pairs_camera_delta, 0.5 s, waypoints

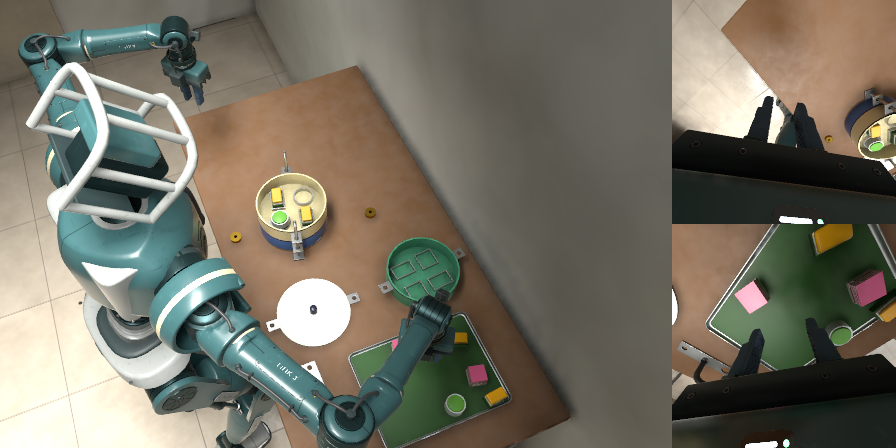R 186 284 1390, 1 53 85, 98 16 -11, 54. L -366 -326 1641, 2 54 84, 89 38 -26, 28. Base. Camera 1435, -1 -53 -85

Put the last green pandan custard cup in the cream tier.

R: position x=+78 y=+90 z=-19 rotation rx=-0.4 ry=-1.0 rz=-2.3 | L: position x=+0 y=+0 z=+0
